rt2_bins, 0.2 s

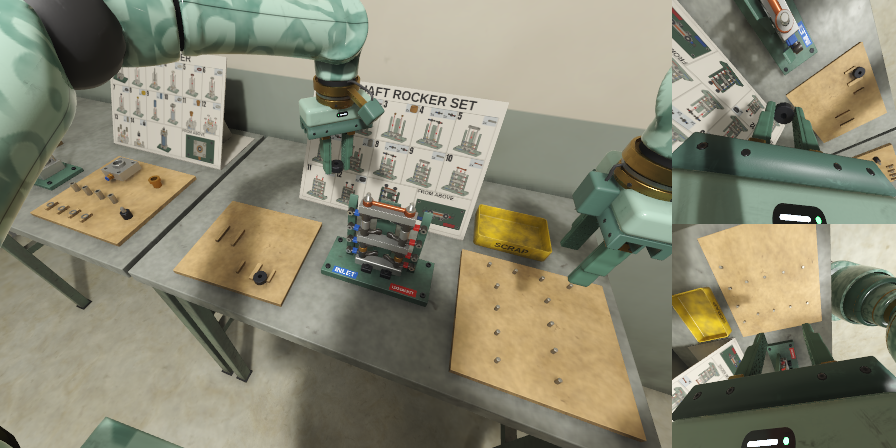R 444 -210 225, 0 0 -100, -100 7 0, 50. L 579 145 208, 0 0 -100, -60 80 0, 25. Base. Camera 144 22 523, 66 19 -72, 27 -96 0

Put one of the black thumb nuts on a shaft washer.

0 128 128 128 128 128 128 139 115 91 148 128 128 143 221 128 128 128
